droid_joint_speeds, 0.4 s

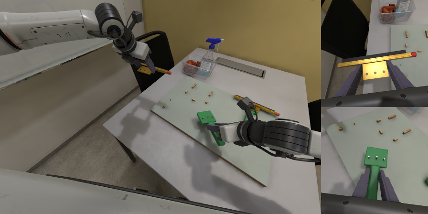R joints 73 65 -92 138 -139 65 63, 428 -178 88, 54 20 -82, 34 -94 0, 27. L joints 104 41 -99 97 -103 62 42, 622 159 225, 55 -16 -82, -31 -95 -3, 69. Torso joints 309. Base. Camera 146 12 523, 63 10 -77, 16 -99 0

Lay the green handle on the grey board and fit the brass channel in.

[-0.04, -0.62, 0.04, -0.18, -0.20, 0.72, 0.84, 1.00, 0.00, 0.00, 0.00, 0.00, 0.00, 0.00, 0.00, 0.54, 0.001, 0.000, 0.000, 0.000]
